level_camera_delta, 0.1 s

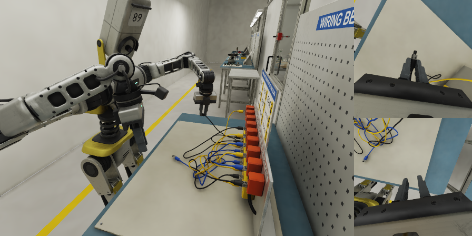R -92 268 464, 19 98 2, 13 -1 -99, 24. L 144 382 997, -2 98 20, 99 0 11, 14. Base. Camera 530, 0 38 92, 100 0 0

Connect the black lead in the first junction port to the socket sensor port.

R500500500 L524489490502541500487 B500500500
